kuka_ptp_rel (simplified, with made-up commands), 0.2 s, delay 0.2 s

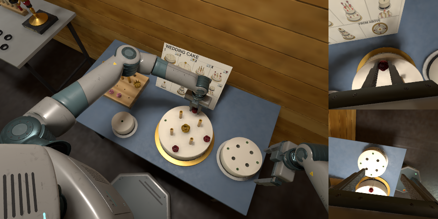R joints 108 54 -123 100 -75 67 -66, 592 -346 296, -4 14 -99, -97 -26 0, 128. L joints 80 14 -106 72 86 -69 75, 675 58 128, 0 0 -100, 26 -97 0, 34. Torso joints 780. Base. Camera 231 -172 1116, 30 33 -90, 69 -72 -3

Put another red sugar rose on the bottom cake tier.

L: PTP_REL {A1 0.06, A2 0.08, A3 -0.03, A4 0.18, A5 0.01, A6 -0.07, A7 0.08}
L: GRIP(46.8)
